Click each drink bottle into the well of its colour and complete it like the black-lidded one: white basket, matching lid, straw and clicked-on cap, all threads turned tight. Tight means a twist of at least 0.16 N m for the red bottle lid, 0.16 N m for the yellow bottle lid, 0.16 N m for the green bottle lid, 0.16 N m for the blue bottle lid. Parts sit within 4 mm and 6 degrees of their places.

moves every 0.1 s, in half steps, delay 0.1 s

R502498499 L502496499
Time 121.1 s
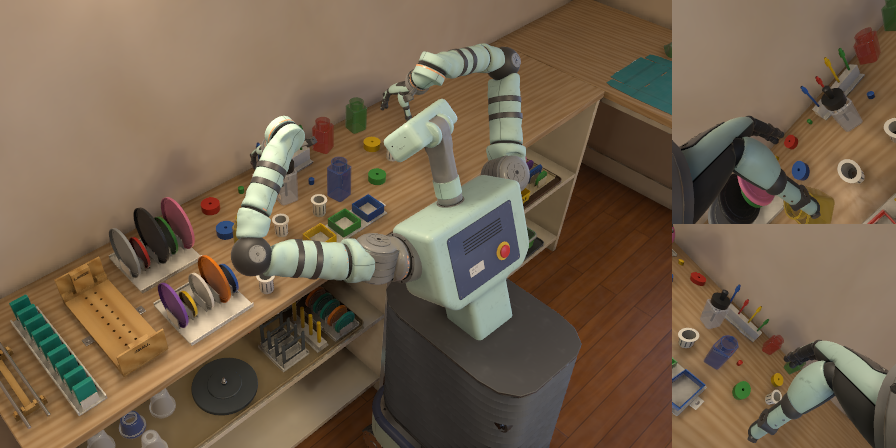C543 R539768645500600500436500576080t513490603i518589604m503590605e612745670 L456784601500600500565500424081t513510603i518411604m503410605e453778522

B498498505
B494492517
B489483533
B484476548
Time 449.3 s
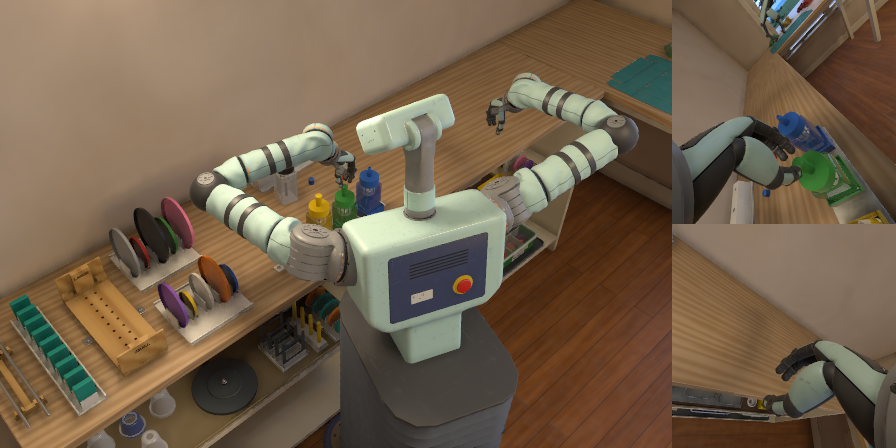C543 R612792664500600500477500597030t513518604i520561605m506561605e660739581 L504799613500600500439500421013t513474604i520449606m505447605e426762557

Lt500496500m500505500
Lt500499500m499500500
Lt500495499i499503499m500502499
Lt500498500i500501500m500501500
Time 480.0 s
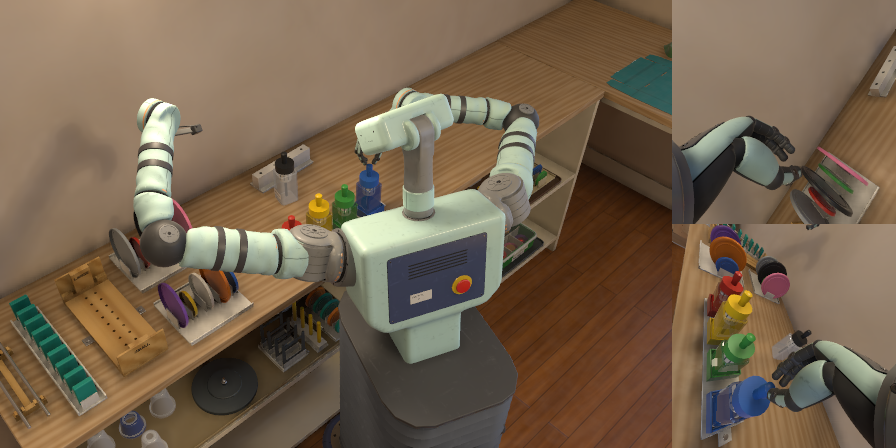C543 R522794628500600500401500514008t513528604i520549605m506550605e617760625 L397757580500600500549500413016t513475604i520446605m505446605e417739491

Rt500502500m500499500
Rt501507498i499496499m499497499
Rt500501500i500499500m500499500
R504502499t500506498i499497499m500497499
R504506499t499498501i500502501m500500501
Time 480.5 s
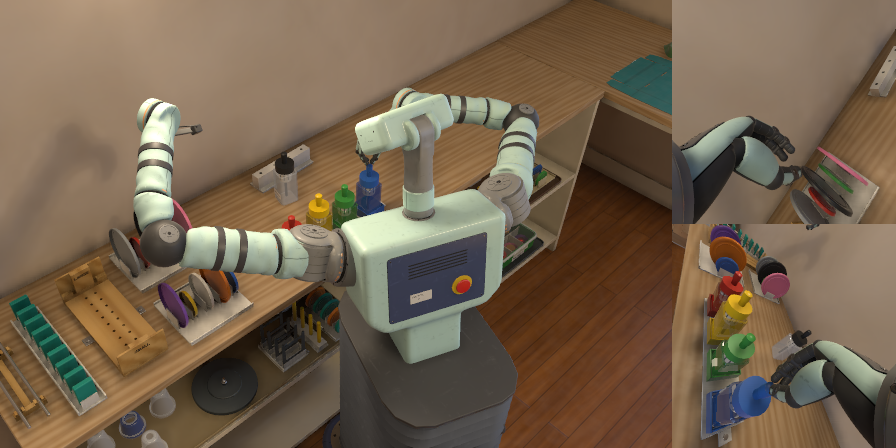C543 R522794628500600500401500514001t513533604i520546605m505547605e618760625 L397757580500600500549500413016t513475604i520446605m505446605e417739491

R501510498
R501512498
R504514499m500501500
R504520501
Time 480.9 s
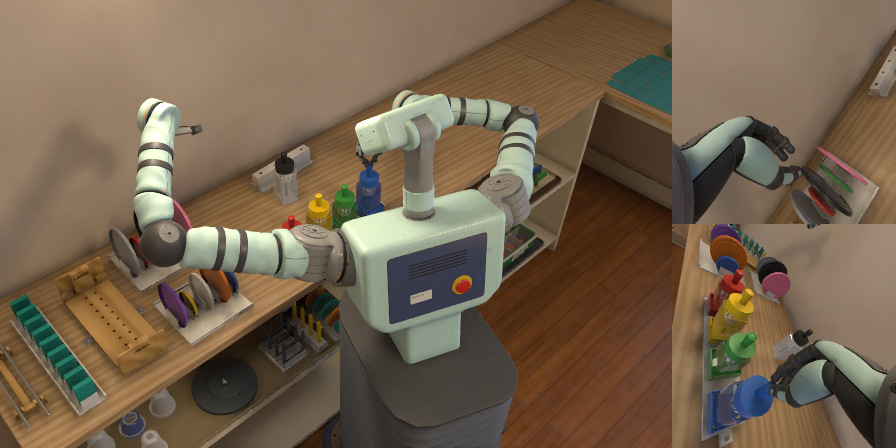C543 R522796628500600501401500514001t512533604i520547606m505546605e618761625 L397757580500600500549500413016t513475604i520446605m505446605e417739491

R502524501
R502526501t501497501
hold
R502528501m501500501
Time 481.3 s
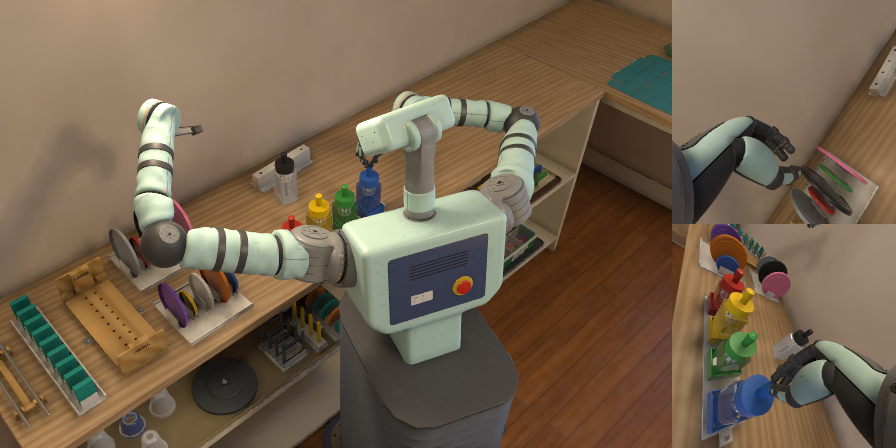C543 R522796628499600501401499514001t512533604i520547606m505548605e617762625 L397757580500600500549500413016t513475604i520446605m505446605e417739491

Rt501496502
hold
R502528499t501496502
R502528499t501495502
R502526499t501491502i500503499m500503501
R502518499t501486502i500506499m500507501
R502506499t501489502i500503500m500504501
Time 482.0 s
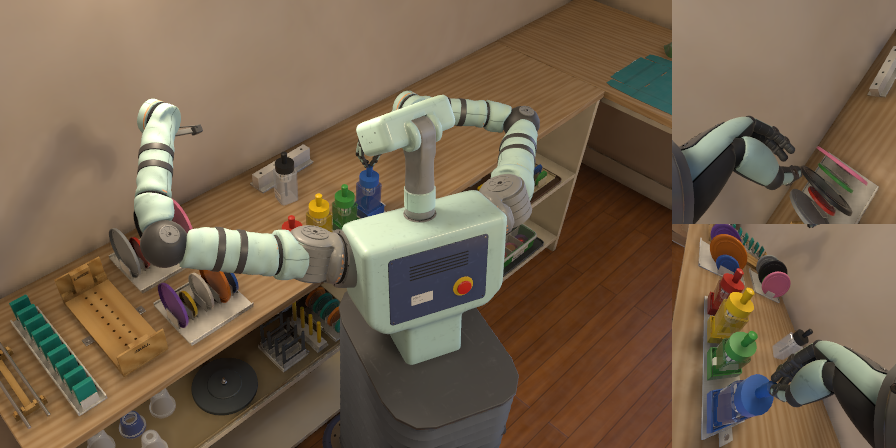C543 R522796628500600501401500514005t513531604i520548605m506549605e617762625 L397757580500600500549500413016t513475604i520446605m505446605e417739491

R504476501t501487501i501507501m500508501
R510448499501502502500t500489499i500512500m500510499
R528446504500510500500t499489499i500515500m500514500
R550458514500518500500t499488499i500517500m500516500
